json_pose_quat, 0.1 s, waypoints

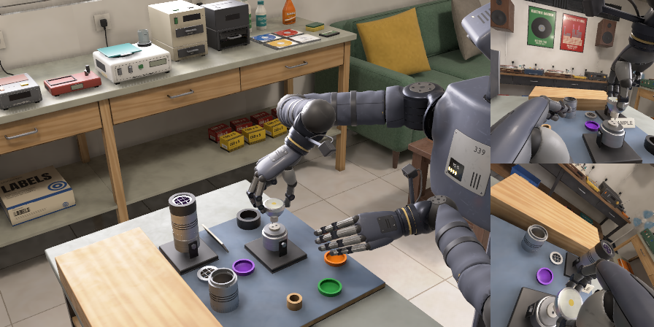R 534 -144 152, 1 -2 -100, 99 -15 1, 42, tips 16 18 124, 23 74 125, 6 75 125, -10 42 56, -22 42 51. L 438 -36 108, 50 -65 -57, -86 -31 -41, 96, tips 15 12 123, 21 -106 124, 4 -106 125, -13 -107 122, -28 -104 102. Camera 987 809 814, -33 -82 -47, -92 40 -5
{"right": {"position": [0.534, -0.144, 0.152], "rotation": [0.012, 0.759, 0.650, -0.003], "gripper": 0.042, "thumb": [0.016, 0.018, 0.124], "index": [0.023, 0.074, 0.125], "middle": [0.006, 0.075, 0.125], "ring": [-0.010, 0.042, 0.056], "little": [-0.022, 0.042, 0.051]}, "left": {"position": [0.438, -0.036, 0.108], "rotation": [0.090, 0.669, -0.581, 0.453], "gripper": 0.096, "thumb": [0.015, 0.012, 0.123], "index": [0.021, -0.106, 0.124], "middle": [0.004, -0.106, 0.125], "ring": [-0.013, -0.107, 0.122], "little": [-0.028, -0.104, 0.102]}}

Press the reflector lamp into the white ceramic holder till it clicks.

{"right": {"position": [0.534, -0.144, 0.148], "rotation": [0.012, 0.758, 0.652, -0.004], "gripper": 0.028, "thumb": [0.017, 0.044, 0.118], "index": [0.022, 0.061, 0.122], "middle": [0.006, 0.062, 0.121], "ring": [-0.011, 0.042, 0.056], "little": [-0.021, 0.041, 0.052]}}
